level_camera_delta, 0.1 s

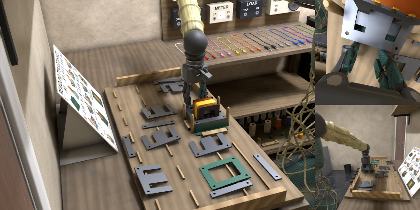R 109 667 1164, 0 100 0, -96 0 -28, 47. Camera 728, -3 51 86, 100 5 0

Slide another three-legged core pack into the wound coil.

R504499488500500500500
